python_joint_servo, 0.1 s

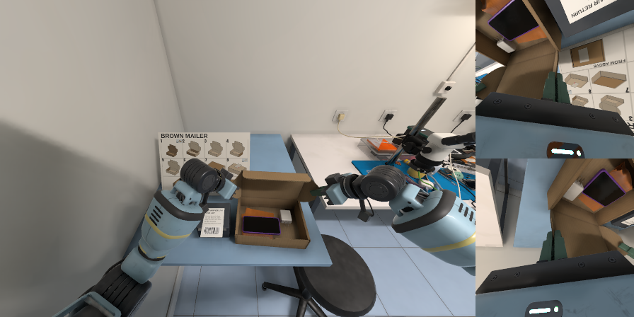R joints 54 54 -34 110 62 -65 -2, 544 -277 926, 51 36 -78, -62 78 -4, 2. L joints 54 4 -31 102 23 -89 -3, 561 20 928, 48 -38 -79, 67 74 5, 2. Torso joints 454. Base. Camera 171 0 1380, 78 0 -63, 0 -100 0
right.servo_j([0.937, 0.947, -0.592, 1.922, 1.088, -1.138, -0.036])
right.gripper.move(0.002)
left.servo_j([0.947, 0.063, -0.537, 1.776, 0.403, -1.561, -0.058])
left.gripper.move(0.002)
torso.move(0.454)
base.move(0.000, 0.000, 0.000)

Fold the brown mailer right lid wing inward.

right.servo_j([0.881, 0.936, -0.586, 2.016, 0.912, -1.145, 0.206])
right.gripper.move(0.000)
left.servo_j([0.894, 0.030, -0.579, 1.829, 0.237, -1.552, 0.082])
left.gripper.move(0.001)
